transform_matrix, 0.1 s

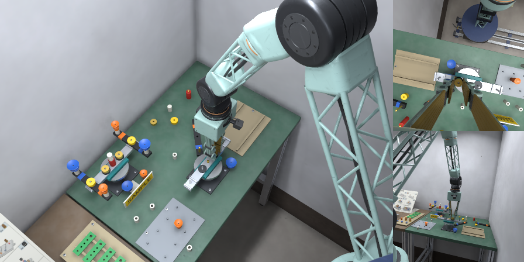R 626 -151 128, 0 0 -100, -8 100 0, 25. Base. Camera 240 432 1312, 34 -43 -84, -80 -60 -1
matrix: -0.997 -0.081 0.001 0.626 -0.081 0.997 -0.001 -0.151 -0.001 -0.001 -1.000 0.128; gripper: 0.025
base: 0.000 0.000 0.000

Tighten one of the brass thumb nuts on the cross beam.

matrix: -0.962 0.273 0.001 0.626 0.273 0.962 0.002 -0.151 0.000 0.002 -1.000 0.128; gripper: 0.019
